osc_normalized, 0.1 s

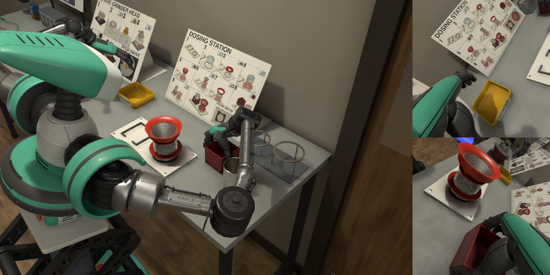R 497 -116 60, -1 0 -100, -7 100 0, 96, tips 15 -10 124, 21 104 125, 4 104 126, -13 105 122, -28 102 103. L 402 421 163, 1 -1 -100, -92 40 -1, 96, tips 15 30 113, 21 -123 113, 4 -124 114, -12 -124 111, -29 -119 91. Base. Camera -152 -876 957, 48 60 -64, 78 -62 0

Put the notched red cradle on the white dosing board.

[0.000, 0.000, 0.000, 0.000, 0.000, 0.000, -0.83, 0.000, 0.000, 0.000, 0.000, -0.008, -0.002, 0.000, 0.000, 0.000, 0.000, 0.000, 0.000, 0.000, 0.000, 0.000, 0.000, 0.000, 0.000, 0.000, 0.000, 0.000, -1.00, 0.000, 0.000, 0.000, 0.000, 0.000, 0.000, 0.000, 0.000, 0.000, 0.000, 0.000, 0.000, 0.000, 0.000, 0.000, 0.000, 0.000, 0.000]
